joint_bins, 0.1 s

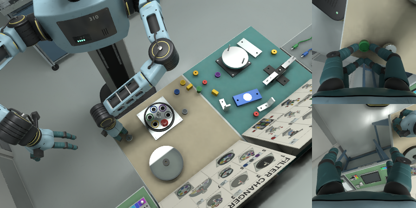R joints 109 41 -96 83 -77 98 132, 528 -216 234, 0 0 -100, 0 100 0, 112, tips 19 -66 131, 19 66 131, -19 66 131, -19 -66 131. L joints 87 6 -104 79 -90 75 113, 462 -35 16, 0 0 -100, 77 64 0, 21, tips 19 19 130, 19 -18 131, -19 -7 127, -19 7 127. Torso joints 702. Base. Camera 827 139 995, -41 3 -91, 28 96 -10

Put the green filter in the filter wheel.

128 128 128 128 128 128 128 255 128 128 128 128 128 128 128 128 128 128 128 128 131 131 129 132 129 130 126 13 128 128 128 128 128 128 128 128 128 128 128 128 128 128 128 128
